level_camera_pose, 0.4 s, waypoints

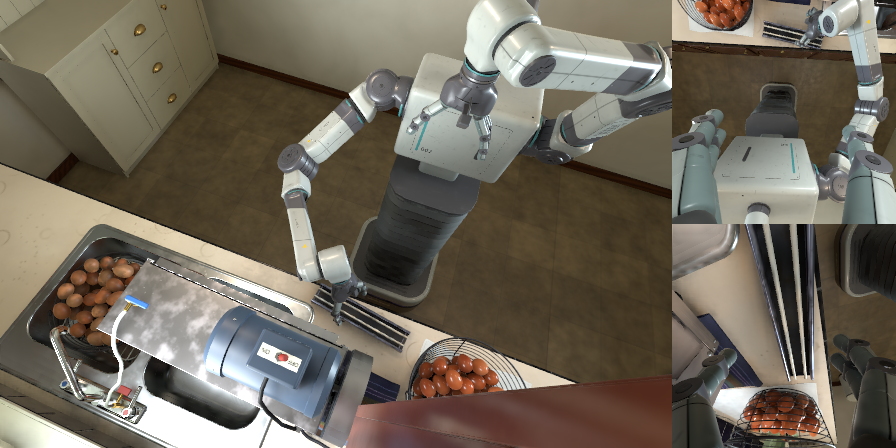R 92 1055 281, 24 94 -23, 58 5 81, 106, tips 0 -62 145, 12 61 147, -12 60 147. L 251 525 483, 0 100 0, -94 0 35, 126, tips 0 75 145, 12 -74 147, -12 -74 147. Camera 1163, 4 88 47, 100 -5 0
R523764320524594477558505581106t500500500i500500500m500500500 L563631371500600500406500535126t500500500i500500500m500500500

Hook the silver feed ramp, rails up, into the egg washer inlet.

R533773319523597487548500587105t500501501
